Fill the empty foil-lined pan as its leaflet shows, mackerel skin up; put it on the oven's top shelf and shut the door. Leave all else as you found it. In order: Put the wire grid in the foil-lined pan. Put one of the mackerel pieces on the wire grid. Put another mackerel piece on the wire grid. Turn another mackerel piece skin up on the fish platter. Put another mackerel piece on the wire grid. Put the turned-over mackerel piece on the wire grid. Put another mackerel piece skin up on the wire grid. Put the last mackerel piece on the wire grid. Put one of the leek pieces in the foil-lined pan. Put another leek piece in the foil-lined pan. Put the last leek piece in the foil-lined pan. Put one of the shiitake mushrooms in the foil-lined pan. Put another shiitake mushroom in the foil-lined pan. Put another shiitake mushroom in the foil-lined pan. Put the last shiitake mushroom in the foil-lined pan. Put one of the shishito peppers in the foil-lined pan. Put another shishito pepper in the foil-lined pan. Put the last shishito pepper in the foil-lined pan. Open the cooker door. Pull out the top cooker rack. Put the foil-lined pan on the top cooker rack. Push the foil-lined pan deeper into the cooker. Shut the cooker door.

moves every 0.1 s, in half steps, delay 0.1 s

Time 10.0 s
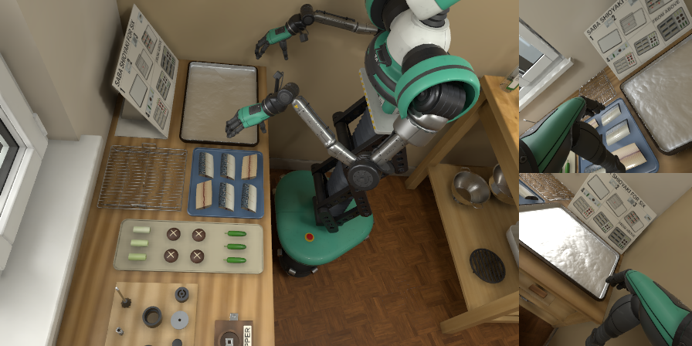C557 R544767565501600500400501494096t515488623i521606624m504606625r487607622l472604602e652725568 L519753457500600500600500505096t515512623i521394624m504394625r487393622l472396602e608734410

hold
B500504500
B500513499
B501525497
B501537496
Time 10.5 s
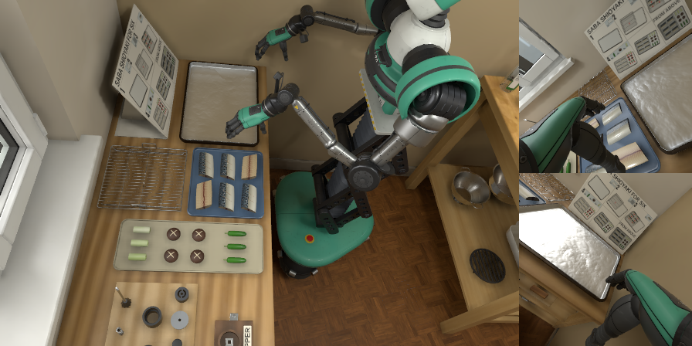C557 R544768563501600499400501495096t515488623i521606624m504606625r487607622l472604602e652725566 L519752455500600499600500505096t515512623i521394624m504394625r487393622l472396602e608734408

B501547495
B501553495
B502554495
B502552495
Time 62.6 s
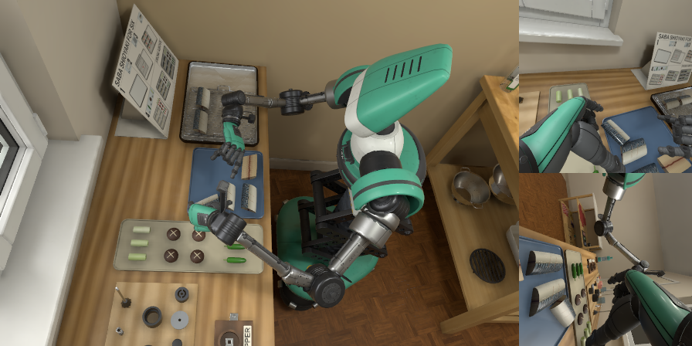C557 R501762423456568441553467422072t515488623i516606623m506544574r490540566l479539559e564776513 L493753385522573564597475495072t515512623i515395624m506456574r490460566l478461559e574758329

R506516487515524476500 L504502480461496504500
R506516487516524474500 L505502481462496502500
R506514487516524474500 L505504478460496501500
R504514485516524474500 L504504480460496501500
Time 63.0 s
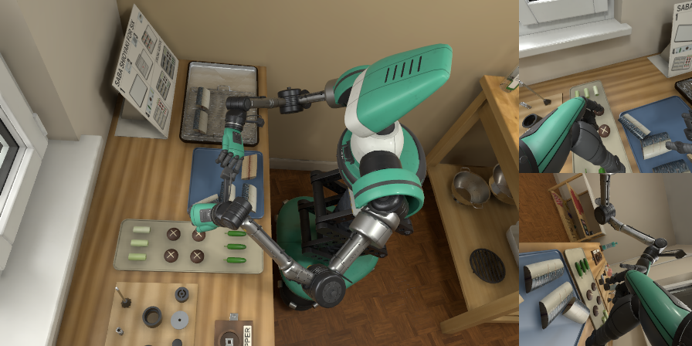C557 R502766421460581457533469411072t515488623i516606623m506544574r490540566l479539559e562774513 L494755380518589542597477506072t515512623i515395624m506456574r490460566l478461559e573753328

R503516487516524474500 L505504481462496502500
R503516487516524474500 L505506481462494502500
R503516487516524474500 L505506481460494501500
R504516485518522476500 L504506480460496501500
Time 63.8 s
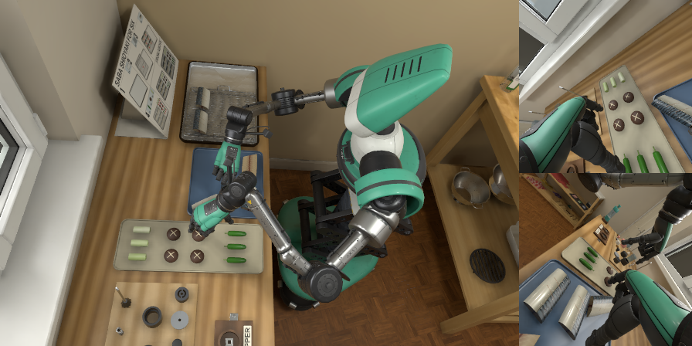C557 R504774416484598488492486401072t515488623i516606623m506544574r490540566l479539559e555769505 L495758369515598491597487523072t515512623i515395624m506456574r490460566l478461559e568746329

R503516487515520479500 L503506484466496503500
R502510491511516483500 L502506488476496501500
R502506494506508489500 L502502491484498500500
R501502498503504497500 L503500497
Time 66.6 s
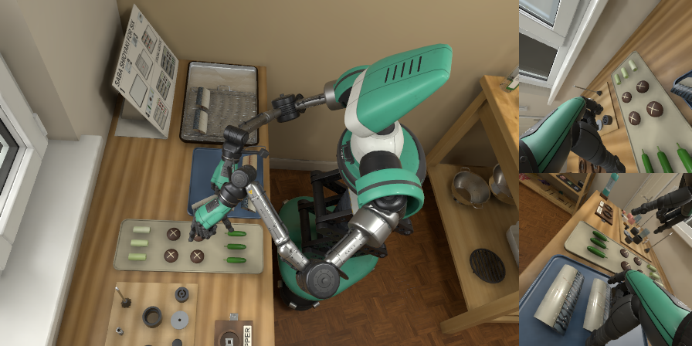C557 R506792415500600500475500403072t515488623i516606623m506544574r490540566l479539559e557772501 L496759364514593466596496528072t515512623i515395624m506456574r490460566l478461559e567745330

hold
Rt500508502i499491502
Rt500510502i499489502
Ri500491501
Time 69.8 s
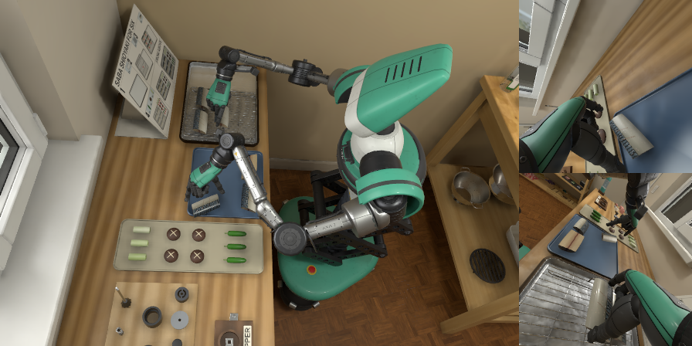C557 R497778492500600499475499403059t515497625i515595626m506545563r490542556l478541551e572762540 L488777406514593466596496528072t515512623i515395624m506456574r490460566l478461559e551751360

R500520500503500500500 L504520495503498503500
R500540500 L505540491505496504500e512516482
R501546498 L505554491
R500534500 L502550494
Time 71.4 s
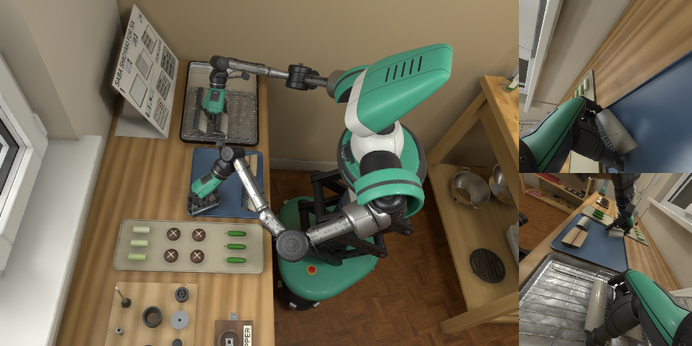C557 R497789492516599496476501403070t515489623i515604624m506544568r490540560l479539554e569764536 L488790404512594468595498530063t515506625i514400625m506456570r490460563l479460557e554757357

R501418521500500503500i500503499r500500502l500500502 L503474500t500490502i501514503r500499498l500499498
R503414544502500507500r500500502 L502444501501500498500t500489502i501515503m500500498
R507434576504498511500r500500502l500500502 L504420514502504501500t500486502i501514502m500500498r500499498l500500498
R508462600504498514500r500500502 L508420528501512498500t500484503i501515502
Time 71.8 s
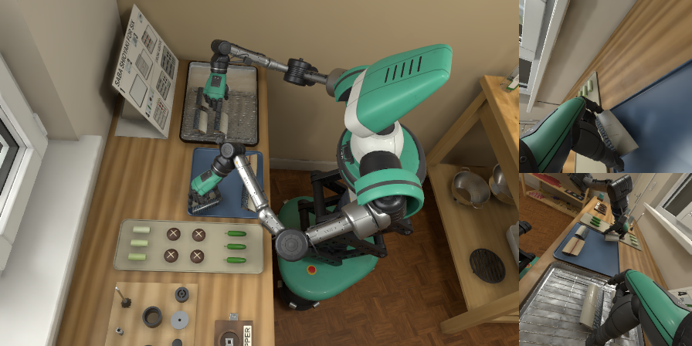C557 R497773498514599497476500403072t515488623i515605624m506544574r490540564l478539558e567759537 L488784404512594469595497530061t515506625i515402626m506456567r490459560l478459554e554755357

R508480613503498515500i501500500r500500502l500500502 L512444539501522498500
R508486610503498515500 L515470541501532498500t500482503i500516502m500499498r499499498l500499499e494486498
R508488594504498514500 L519492547503538500500t500480503i500517502e499494494
R507490573505498509500m500500501 L519498549504538498500
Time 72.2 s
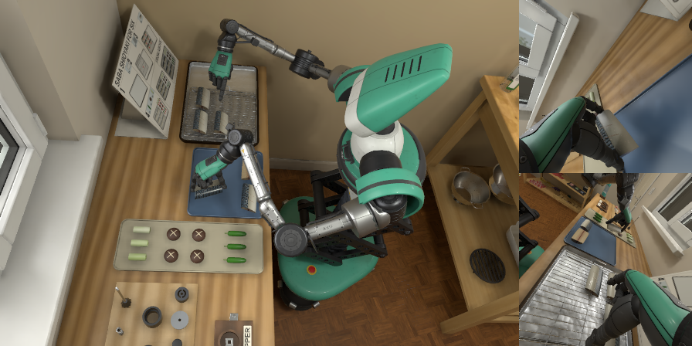C557 R498769520503600499477500403071t515488623i515603625m506544574r490540566l478539560e573755545 L491774412507594468599497512061t515505625i515403626m506455565r490458558l478459552e551751359

R504492542 L518500554504538498500
R502498517502500501500 L519502555503538497500
L519502555503538497500i501518502m500500499r500499498l500500499
L519502555504538498500
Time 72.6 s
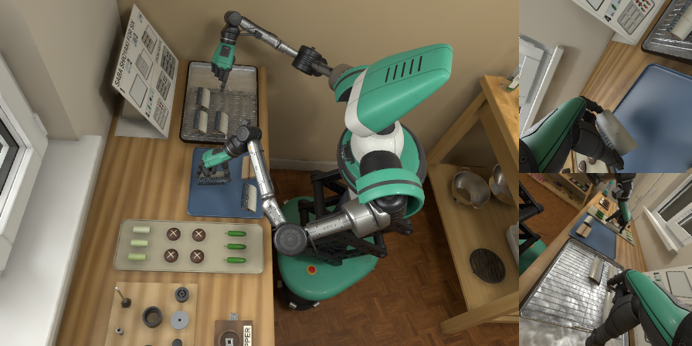C557 R498768528500600501478501403071t515488623i516603625m506544575r490540566l478539560e575753548 L495774423500595468599495485060t515504625i515403626m506455564r490457557l478458552e551751359

L519500555504540498500
L521500556503540500500
L519500555503538500500
L519502555504538498500
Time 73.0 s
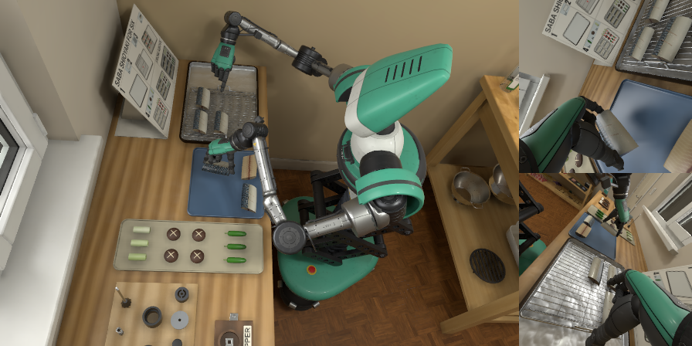C557 R498768528500600501478501403071t515488623i516603625m506544575r490540566l478539560e576753548 L498775435493595471591494459060t515504625i515403626m506455563r490457556l478458551e551753361

L519502555504538498500
L518502554504538498500e497500510
L519502552504538498500e497498510
L519500552504538498500t501482502
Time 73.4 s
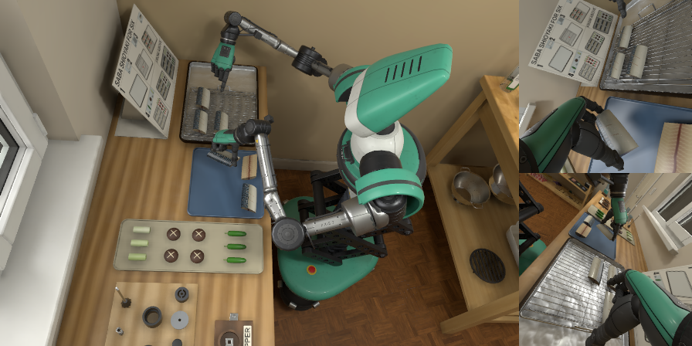C557 R498768528500600501478501403071t515488623i516603625m506544575r490540566l478539560e575753548 L502775446487596476576494436060t515504625i515403626m506455563r490457556l478458551e551753364

L519500555504538498500
L518500554504538498500
L518500554504538498500
L518500554504538498500
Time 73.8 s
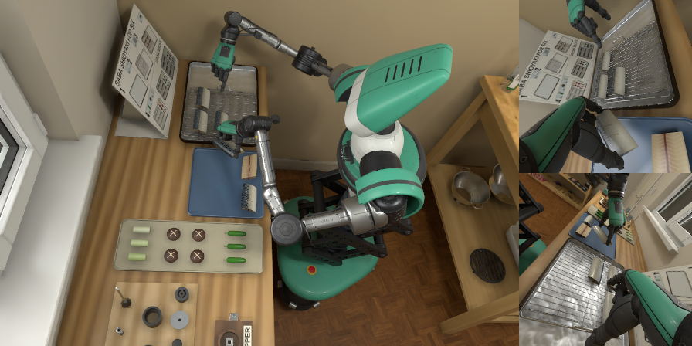C557 R498768528500600501478501403071t515488623i516603625m506544575r490540566l478539560e575753548 L505776457482597482556495417059t516504625i515404626m506455563r490457556l478458551e550753368

L519502555504538498500
L519502552503538500500
L519502552503538500500
L518500554506538499500
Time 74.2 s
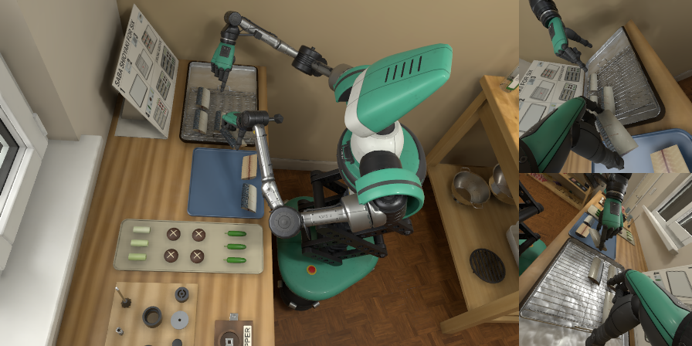C557 R498768528500600501478501403071t515488623i516603625m506544575r490540566l478539560e575753548 L509776468479597489532496405059t516504625i515404626m506455563r490457556l478458551e549754373

L518500554504538498500
L518500554504538498500
L518500554504538498500
L518502551504538498500e498490540
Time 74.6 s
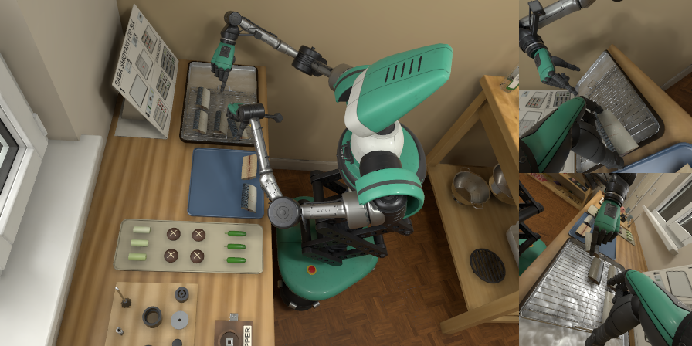C557 R498768528500600501478501403071t515488623i516603625m506544575r490540566l478539560e575753548 L513777480479598497505498400059t516504625i515404626m506455563r490457556l478458551e549753381

L516502550504536498500e495480537
L514500546503534500500e493474533
L510500535503524500500e495476525
L508500522503516500500e497482516
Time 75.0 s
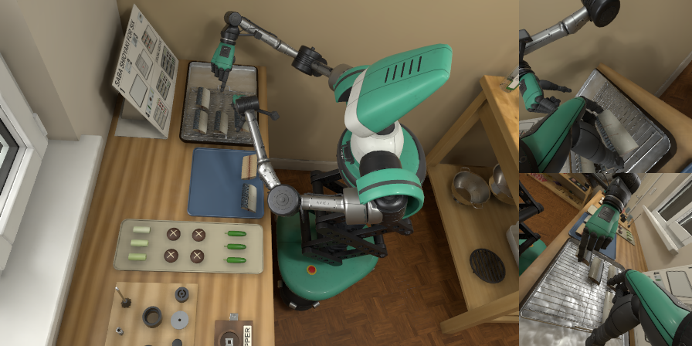C557 R498768528500600501478501403071t515488623i516603625m506544575r490540566l478539560e575753548 L516777490480598504480499402059t516504625i515404626m506455563r490457556l478458551e548750389

hold
hold
hold
hold
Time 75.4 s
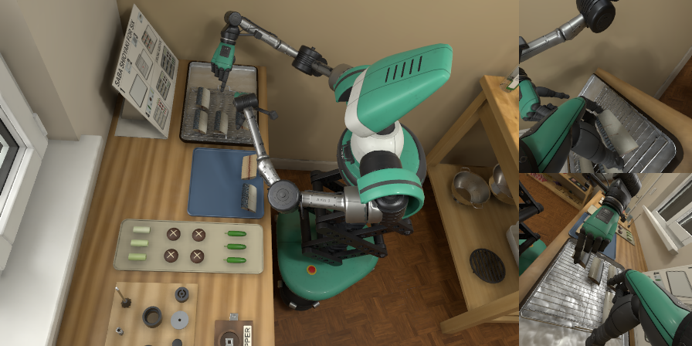C557 R498768528500600501477501403071t515488623i516603625m506544575r490540566l478539560e576753548 L517777492480598506475501403059t516504625i515404626m506455563r490457556l478458551e548748391

L500520500e498498496
L500540500499500502500e498498490
L500546497e496494489
L501536498e495490491
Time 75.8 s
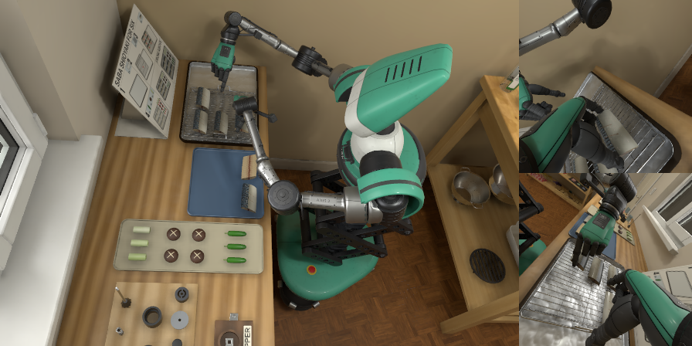C557 R498768528500600501478501403071t515488623i516603625m506544575r490540566l478539560e575753548 L517783492480598505475500403059t516504625i515404626m506455563r490457556l478458551e547747390

L500528500t501481502i499517501e498492493
L500526500t501486502i500512501e498496496
L501516498502500504500t500495501i500504501
L501506498502500510500t499501500i501500501
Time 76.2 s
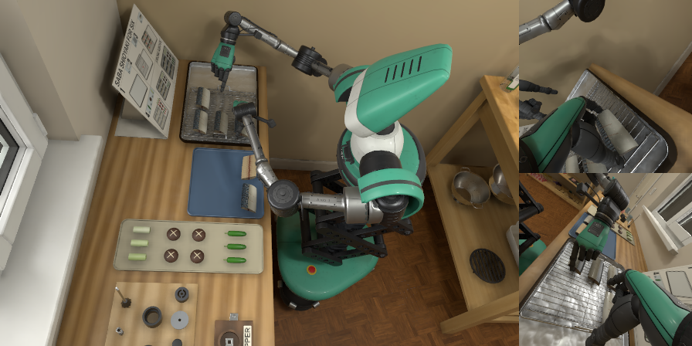C557 R498768528500600501478501403071t515488623i516603625m506544575r490540566l478539560e575753548 L517789492480598505475500403059t516503625i514403626m506455563r490457556l478458551e547746388

L503502500503500513500t500502500i501500501
L503502500503500513500t500501500i501500500
L503500500505500512500t500501500i501500500
L501500498505500512500t501502500i500496499m500500502r500501501l500501501
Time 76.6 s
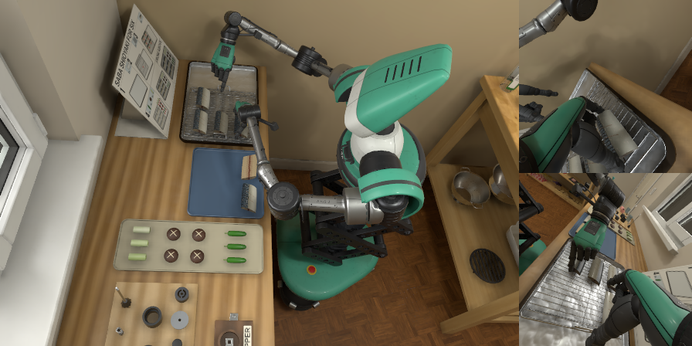C557 R498768528500600501478501403071t515488623i516603625m506544575r490540566l478539560e575753548 L517789492472596506475499403065t515507624i515401626m506455563r490457556l478458551e547746386

L501500498503500513500t501503499i500493498m500501505r500501502l500500503
L501496498503500513500t501503499i499492497m500500506r500502506l500501504
L503470500i500497499m500500506r500501504l502503504
L503444497t499501500m500500505r500501506l501502505
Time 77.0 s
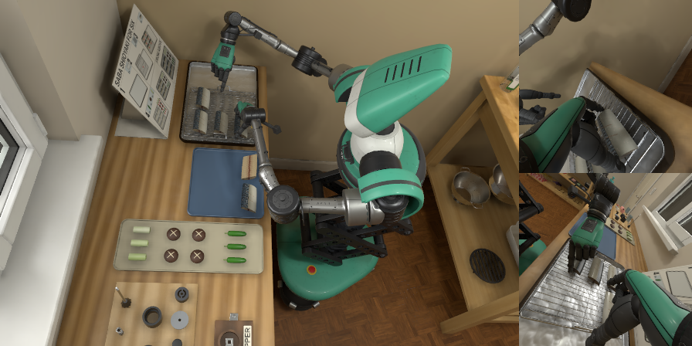C557 R498768528500600501478501403071t515488623i516603625m506544575r490540566l478539560e575753548 L517788492463593509475500403071t516511623i515395624m506456569r490459560l477459554e546746383

L506428477499496494500i500499500m500501504r500501505
L513434453497490487500m500501503r500501503l500499503
L518458424498486480500r500500502e499482435
L524484405498482475500r500500501l501500501e506496417
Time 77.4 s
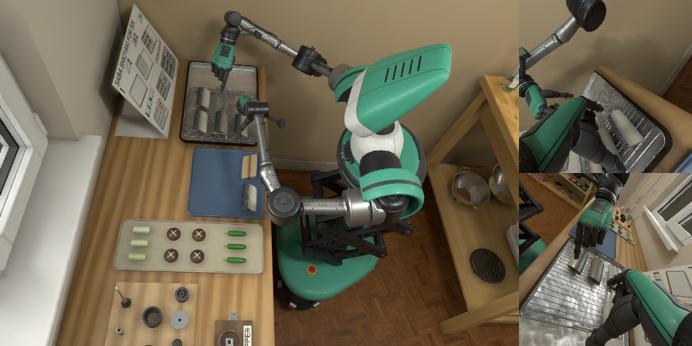C557 R498768528500600501477501403071t515488623i516603625m506544575r490540566l478539560e575753548 L518775485467594507480500402071t515512623i516395624m506457574r490460565l478461559e545741379

L525502394497480472500e514506408
L525506394497480472500t500501500e521510408
L527506392496480471500e528510409
L527506395496482471500e534508414
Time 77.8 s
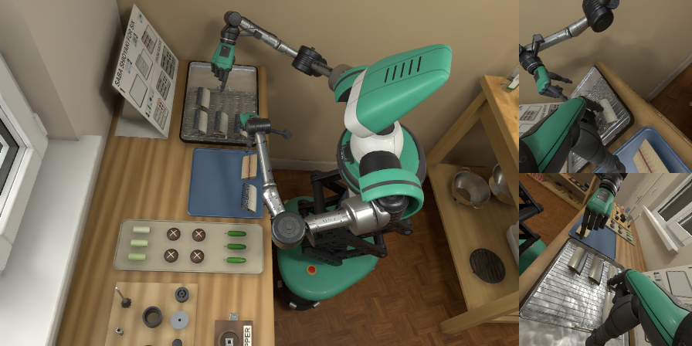C557 R498768528500600501478501403071t515488623i516603625m506544575r490540566l478539560e575753548 L524776464484599503493502400071t515512623i515396624m506457574r490460566l479461560e548742361

L523506410496484476500
L518504432497488482500
L511502462497492487500
hold
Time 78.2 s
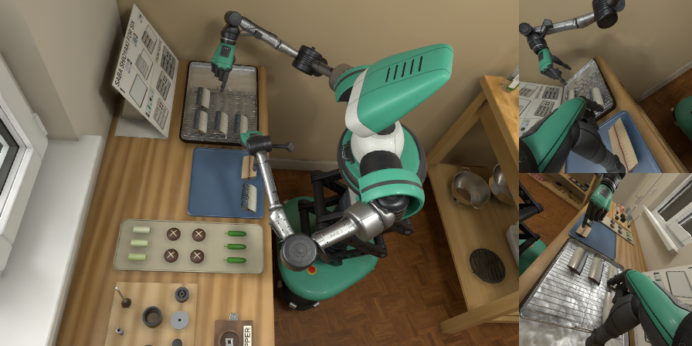C557 R498768528500600501477501403071t515488623i516603625m506544575r490540566l478539560e576752548 L529776448498600500504500400072t515513623i515396624m506457574r490460566l479461560e554743346

hold
L500500500
L501504498
L504524498
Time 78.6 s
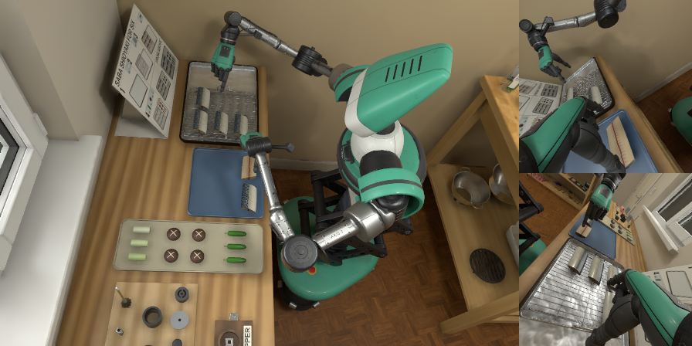C557 R498768528500600501478501403071t515488623i516603625m506544575r490540566l478539560e576752548 L529777447500600500505500400071t515513623i515396624m506457574r490460566l479461560e555743345

L506548499500502500500
L506560499
L503560500
L503550500
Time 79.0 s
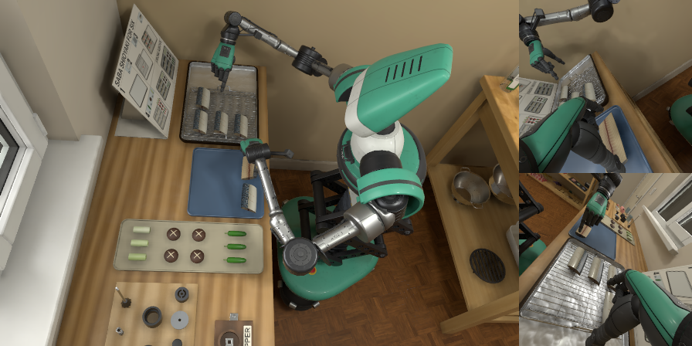C557 R498768528500600501478501403071t515488623i516603625m506544575r490540566l478539560e576752548 L530786447500600500504500400071t515513623i515396624m506457574r490460566l479461560e556747345

L503536500
L501518498
L500506500
hold
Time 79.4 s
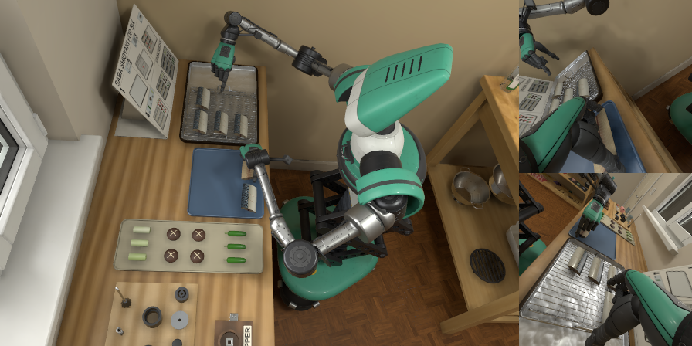C557 R498768528500600501478501403071t515488623i516603625m506544575r490540566l478539560e576752548 L530792447500600500504500400072t515513623i515396624m506457574r490460566l479461560e558750344

Lt500495502i500503501
Lt500497501i500508501
Li500509502
Lt500491502i500505501m500500499r500500499l500500499
Lt500487503i499501500m500500497r500500498l500500498
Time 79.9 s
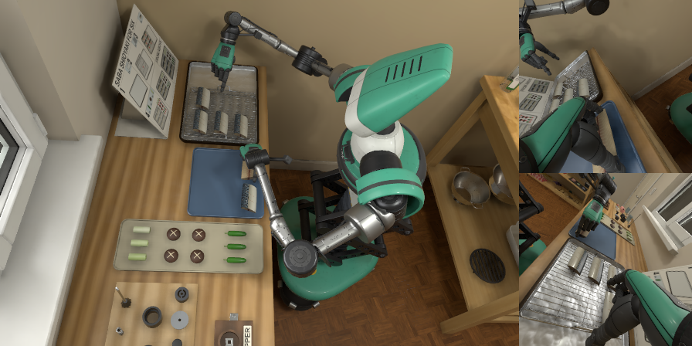C557 R498768528500600501477501403071t515488623i516603625m506544575r490540566l478539560e576752548 L530792447500600500504500400070t515513623i516401626m506457574r490460566l479461560e558750344

Lr500500497l500500497
Lt500489503i500501500m500500497r500500497
Li500505501m500500497l500499498
R501500498 Lt500489503i500506502m500500497r500499498l501499498
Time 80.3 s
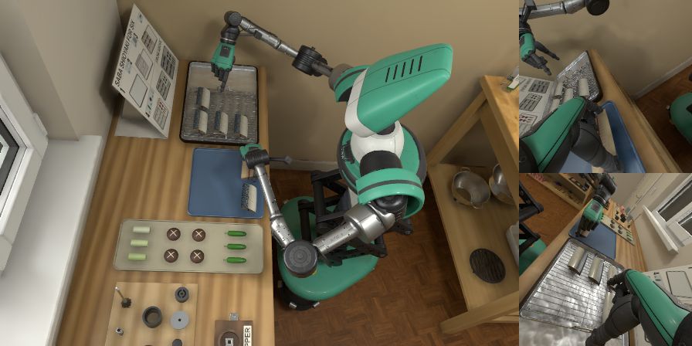C557 R498768528500600501478501403071t515488623i516603625m506544575r490540566l478539560e576752548 L530792447500600500504500400066t515510624i515400625m506457571r490460563l479461557e558751344

R502498491497496503500
R502494481494492508500 Lt500487503m500499498r500499498l500500498
R504490464490488515500 Li500508502r500499498
R504488449486482520500 L500496500
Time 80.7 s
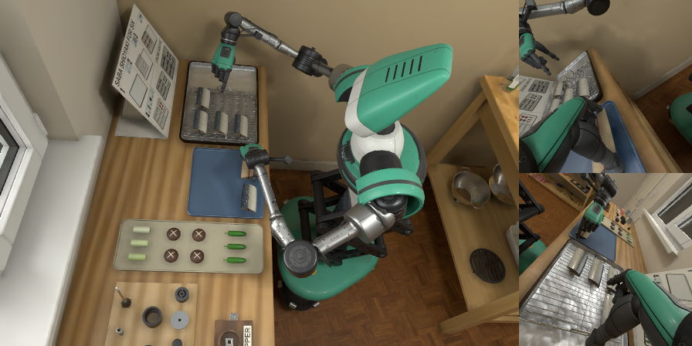C557 R498768527499600500479499402071t515488623i516603625m506544575r490540566l478539560e576753548 L530792447500600500504500400065t515508624i515399625m506456568r490459561l479460555e558750344

R506488440484478523500 L500472500i500511503m500500499l500499499e494482498
R505486437482476524500e510520498 L498442499
R507486435484476526500 L492412494t500488503i500513503m500500499r500500499
R507486435484478526500 L486402489501498498500t501484503i501516503m500500499r500500498l501500499
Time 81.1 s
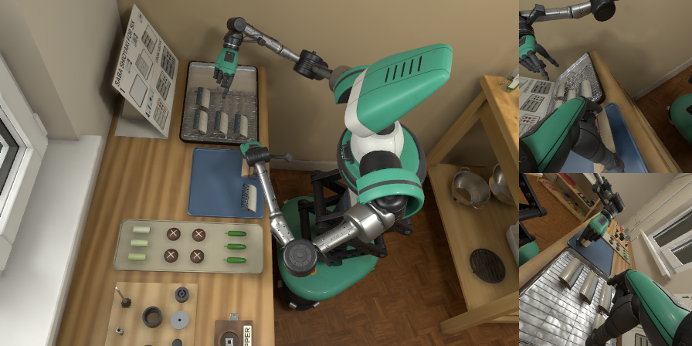C557 R499765514483598487495486401071t515488623i516603625m506544575r490540566l478539560e578757547 L530787447500600500504500400065t515507625i515400625m506456566r490458559l478459553e557747344

R507486435482478524500 L481422485509492489500
R505488437482476524500 L480454483515486479500t500481503i500517503m500500498r500499498
R504488436482476524500 L480476483517482473500t500480503i500518503l500499499
R504488436482476524500 L479478485517482473500
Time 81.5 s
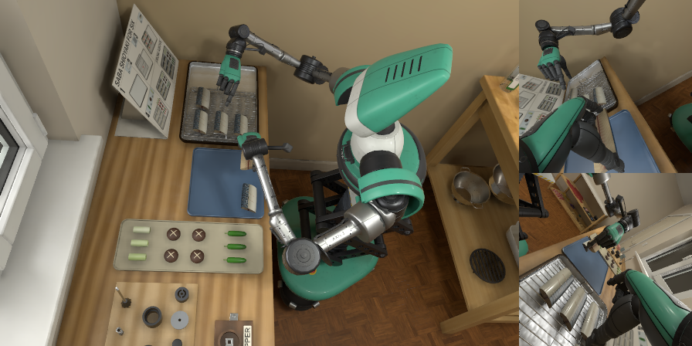C557 R499763503471592475512477403071t515488623i516603625m506544575r490540566l478539560e579762545 L527773445505600503507503400064t515507625i516401626m506456566r490458558l479459552e556743343

R504486436482476524500 L478480482517482473500
R505486437482476524500 L478480479517482473500t501481503m500499499l500500499
R504488436482476524500 L477484478517480473500
R504488436482476524500 L474484478519480474500
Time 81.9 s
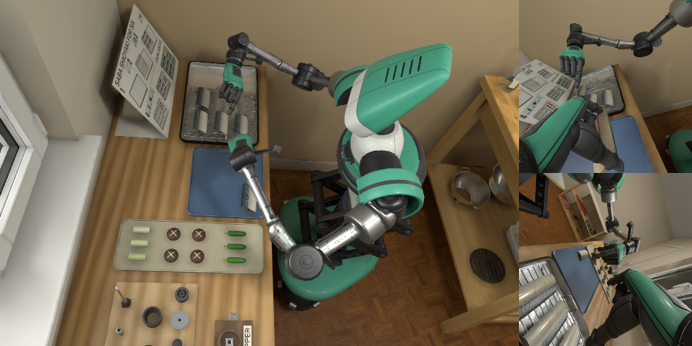C557 R500759487461581456535469412071t515488623i516603625m506544575r490540566l478539560e577768540 L523768441525595519523513404063t515506625i515402626m506455564r490457557l478458551e559746340

R504488436482476524500 L474486478519480474500e514508486
R504488436482476524500 L472484477519482471500e513508487
R504488436481476526500 L475486477519482471500e512510489
R501490436483478527500 L475488477517482473500
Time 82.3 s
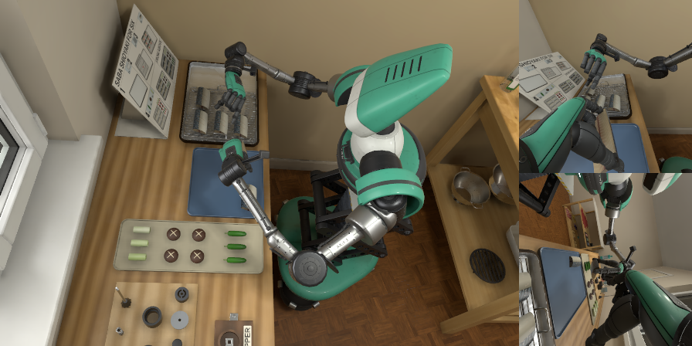C557 R500756473456567440555467423071t515488623i516603625m506544575r490540566l478539560e574772533 L518764438538585535539519410064t515507625i515402626m506455563r490457557l478458551e562748337

R501488436484478526500 L475486477517480473500
R502488434482476524500 L475486477517480473500
R504488436482476524500 L475486477519482474500
R502488434482476524500 L477488478519482474500
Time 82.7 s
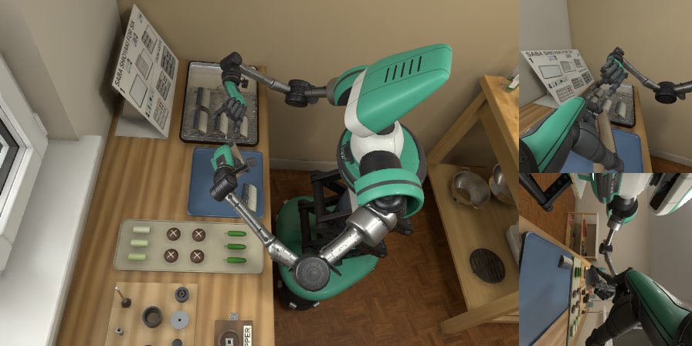C557 R500754459457551426572470438071t515488623i516603625m506544575r490540566l478539560e570776524 L513761434548572551555520419063t515507625i515402626m506455563r490457557l478458551e564751335

R501488436484476526500 L477488478517482473500
R501490436484476526500 L477488478517480473500
R500490438484478523500 L477486478519480471500
R500490440485480521500 L477488478520480472500
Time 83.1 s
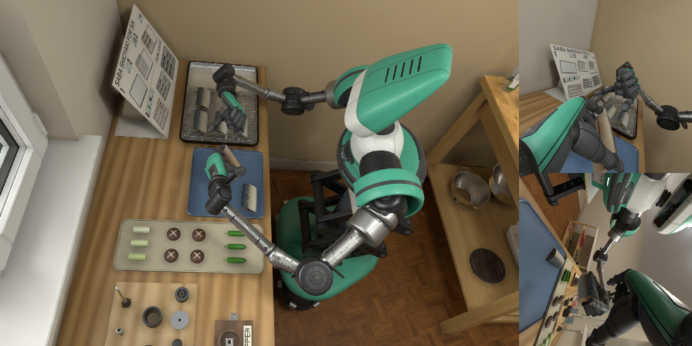C557 R501751446463534414586478454071t515488623i516603625m506544575r490540566l478539560e565777514 L509758430553555565569518430063t515507625i515402626m506455563r490457557l478458551e567754334

R501490454489484517500 L478488479519482474500
R501494470493490512500 L478488479517482473500
L479486478517482473500e513502487
L479486478517480473500
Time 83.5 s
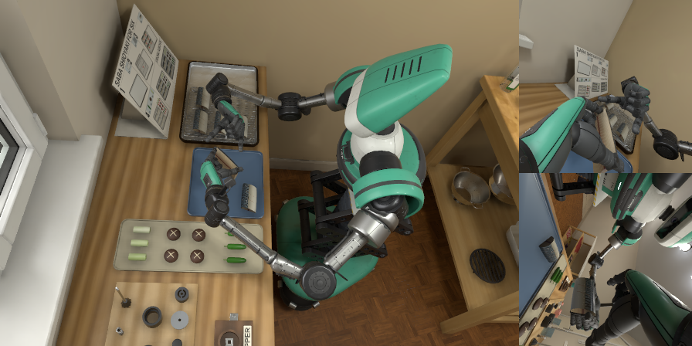C557 R501749436470523408593485466071t515488623i516603625m506544575r490540566l478539560e561776507 L504755427552537577579513440064t515507625i515402626m506455563r490457557l478458551e570756332

R502498501500500500500 L479488478519480474500
L480488481520482472500
L480488481519482471500
L480488481517482473500
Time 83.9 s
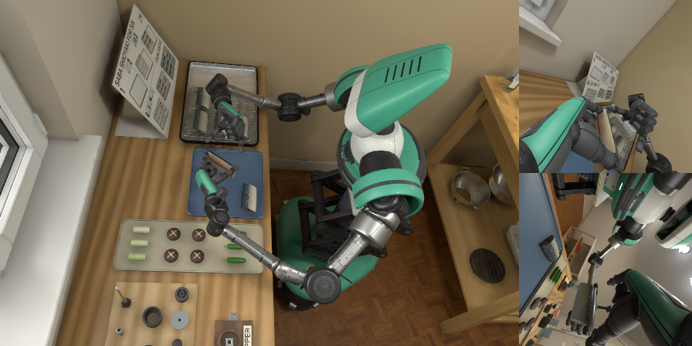C557 R501748435470522407593486467071t515488623i516603625m506544575r490540566l478539560e561776506 L499751422545515588589502454064t515507625i515402626m506455563r490457557l478458551e573757330

L481486479518482476500e518516494
L484488482516484477500e517516496
L489492488512488482500
L492494494507492488500
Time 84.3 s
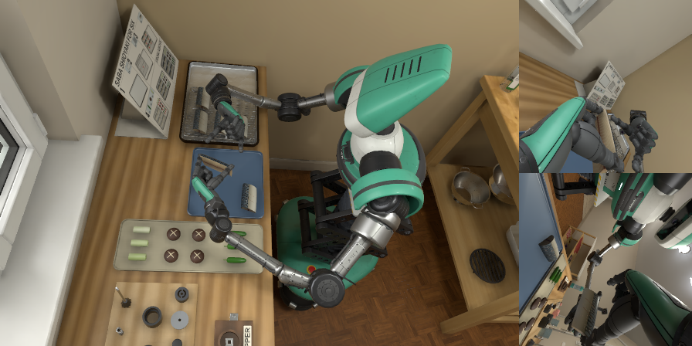C557 R501749435470522407593486467071t515488623i516603625m506544575r490540566l478539560e561776506 L495748419536498593593492464063t515507625i515402626m506455563r490457557l478458551e576760328

L497496497
hold
R500500500
hold
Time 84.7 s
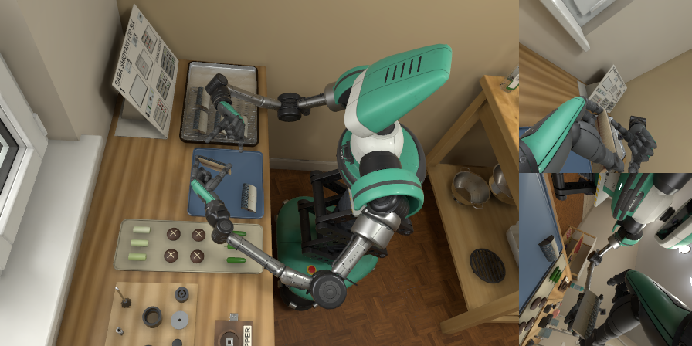C557 R501749435470522407593486467071t515488623i516603625m506544575r490540566l478539560e561776506 L493747418531492595594486468063t515507625i515402626m506455563r490457557l478458551e577760328

hold
Lt502480503i500516502r499499499
hold
L502498501
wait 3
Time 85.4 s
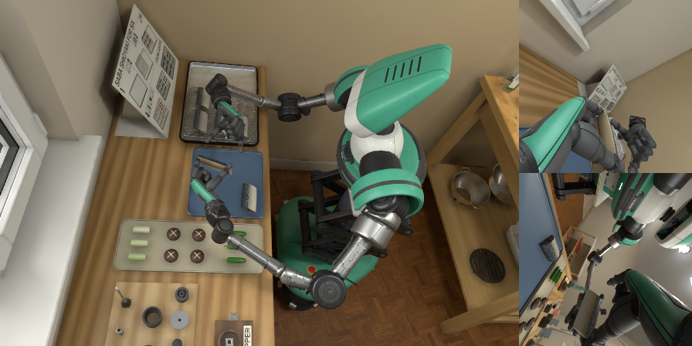C557 R501749435470522407593486467071t515488623i516603625m506544575r490540566l478539560e561776506 L494747418532492595594486468064t515508624i515403626m506455563r489457556l478458551e577760328

R495506478497502503500
R490512455495502506500
R489514444492502506500e499504476
R488510449493504505500e497498487
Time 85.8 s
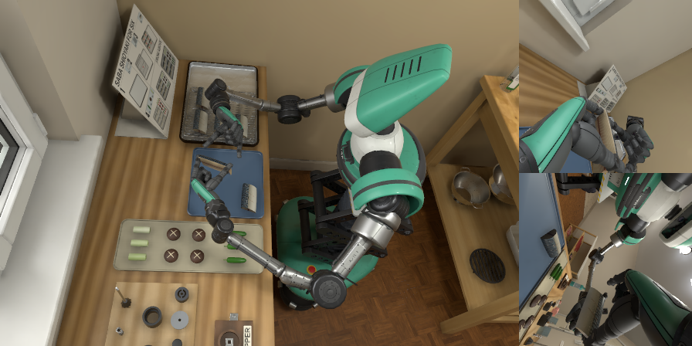C557 R500750431469519407593487466071t515488623i516603625m506544575r490540566l478539560e561777504 L494747418532492595594486468064t515508624i515403626m506455563r489457556l478458551e577760328

R489508460496502505500e494494495
R491506470e491490498
R492506475e491490498
R492502475e491490498
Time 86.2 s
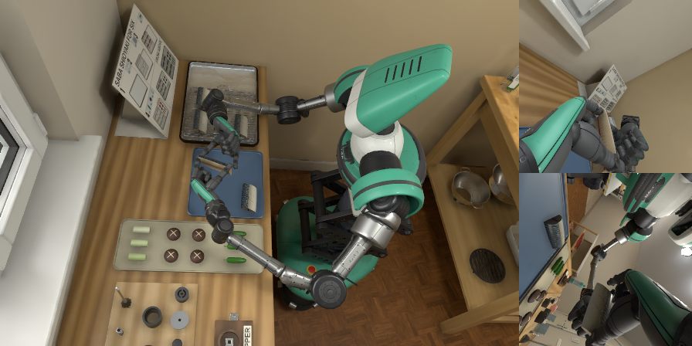C557 R498752422468516407593489466071t515488623i516603625m506544575r490540566l478539560e560776502 L494747418532492595594486468064t515508624i515403626m506455563r489457556l478458551e577760328

R496502483e494494498
hold
hold
Rt500503501i499497501
Rt500508502i499492501
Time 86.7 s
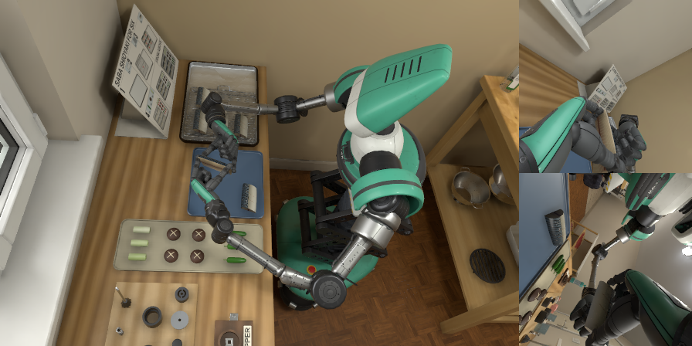C557 R497752419468516407593489466071t515488623i516603625m506544575r490540566l478539560e558774502 L494747418532492595594486468064t515508624i515403626m506455563r489457556l478458551e577760328

Rt500511501i499495500
Rt500505501i500497500
Rt500504501i501497501m500500499
Rt500510503i501489503m500500497r500500498l501500498
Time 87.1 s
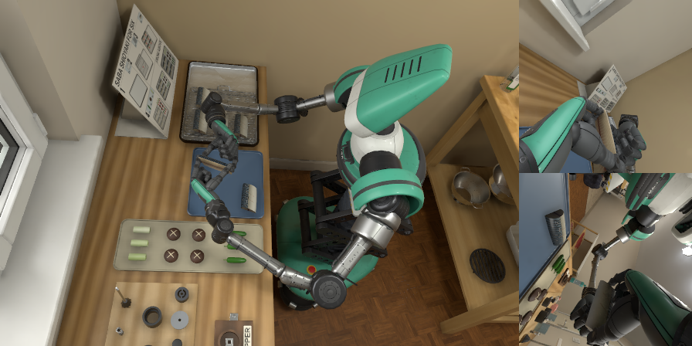C557 R496752419467516407593489466062t515494624i514598625m506544575r490540566l478539560e558774502 L494747418532492595594486467064t515509624i515404626m506455563r489457556l478458551e577760328

Rt500519503i501482503r500500497
Rt500520503i501482502m500500497r500500497l501501497
Rm500500497r500500497
Rm500500497r500500497l501500498
